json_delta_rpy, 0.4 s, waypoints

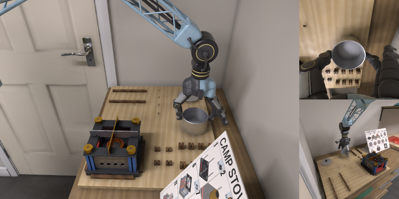R 860 174 75, 1 0 -100, 99 -16 1, 93, tips 0 -61 176, 30 108 170, 0 55 178, -30 105 171. Base. Camera 646 -483 634, 5 81 -58, 100 -7 -2

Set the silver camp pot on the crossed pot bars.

{"arm": {"position": {"x": -17.4, "y": -6.7, "z": 75.7}, "rotation": {"roll": 0.0, "pitch": -0.1, "yaw": 0.0}, "grip": 0.51, "thumb": {"thumb_x": 0.0, "thumb_y": 16.9, "thumb_z": -0.7}, "index": {"index_x": 0.0, "index_y": -0.5, "index_z": -0.3}, "middle": {"middle_x": 0.0, "middle_y": -25.0, "middle_z": -3.0}, "ring": {"ring_x": 0.0, "ring_y": -7.9, "ring_z": 3.8}}, "base": {"forward": -0.1, "left": 0.0, "turn_left": 0.0}}
